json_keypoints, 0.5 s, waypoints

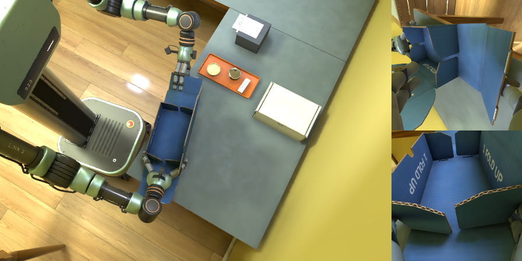R 521 -84 31, -13 87 -47, 99 10 -9, 126, tips 0 -86 138, 12 79 142, -12 77 144. L 483 211 90, 13 -75 -65, 2 66 -75, 105, tips 0 62 146, 12 -60 147, -12 -60 147. Base. Camera 713 -256 1198, -10 26 -96, 94 34 -1
{"right": {"points": [536.9, -189.1, 87.1, 448.9, -91.5, 37.6, 593.7, -76.8, 24.7], "thumb": [0.0, -86.1, 138.4], "index": [11.5, 79.1, 142.4], "middle": [-11.5, 77.1, 144.2]}, "left": {"points": [467.3, 300.6, 168.4, 484.4, 252.2, 43.1, 482.2, 169.6, 137.5], "thumb": [0.0, 62.1, 145.6], "index": [11.5, -60.4, 146.8], "middle": [-11.5, -60.3, 146.8]}, "base": [0.0, 0.0, 0.000]}

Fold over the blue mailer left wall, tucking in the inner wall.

{"right": {"points": [536.5, -189.1, 86.4, 448.6, -91.3, 37.0, 593.4, -76.9, 23.8], "thumb": [0.0, -79.2, 142.1], "index": [11.5, 76.1, 143.8], "middle": [-11.5, 71.1, 147.2]}, "left": {"points": [474.9, 240.7, 220.9, 492.3, 169.8, 107.2, 487.9, 106.4, 213.9], "thumb": [0.0, 60.4, 145.3], "index": [11.5, -60.7, 146.7], "middle": [-11.5, -60.2, 146.0]}, "base": [0.0, -0.1, 0.000]}
